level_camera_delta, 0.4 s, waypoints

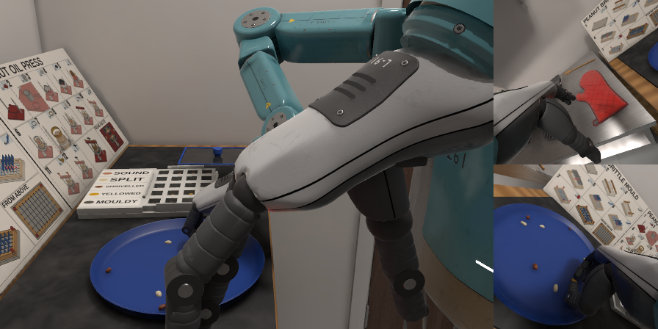R -50 379 625, -5 100 0, -100 -5 8, 3, tips 18 33 106, 18 60 108, 7 43 74. L 32 155 189, 0 100 0, 98 0 21, 96, tips 15 12 123, 21 -106 124, 4 -106 125. Base. Camera 391, 0 35 94, 100 0 0

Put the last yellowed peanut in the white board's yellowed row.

R500500500500500500497t500503500i501494500m500500500 L500500500 B500500500
